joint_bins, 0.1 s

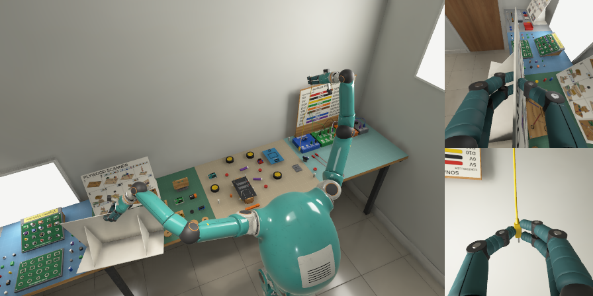R joints 150 73 -36 54 71 -101 -88, 543 -378 1500, 89 20 -41, -22 98 0, 5, tips 0 -13 144, 12 9 146, -12 10 146. L joints 81 134 -54 72 -103 73 -39, 287 850 1216, 15 77 -62, 98 -18 2, 0, tips 0 5 145, 12 -11 145, -12 -6 145. Torso joints 399. Base. Camera -688 524 2305, 73 -20 -66, -34 -94 -8

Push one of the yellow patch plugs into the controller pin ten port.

128 128 128 128 128 128 128 0 128 128 128 128 128 128 128 128 128 128 128 128 128 128 128 128 0 128 128 128 128 128 128 128 128 128 128 128 128 128
